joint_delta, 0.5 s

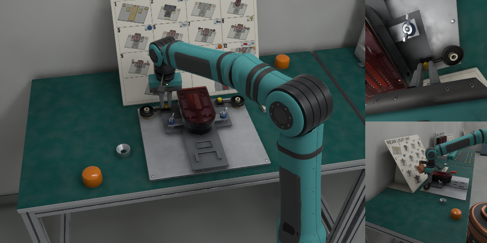R joints -24 9 100 0 71 30, 677 276 56, 0 0 -100, 11 99 0, 14. Base. Camera -447 483 1035, 71 -17 -68, -23 -97 1

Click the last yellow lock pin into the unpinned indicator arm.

R500500499500501500514 B500500500
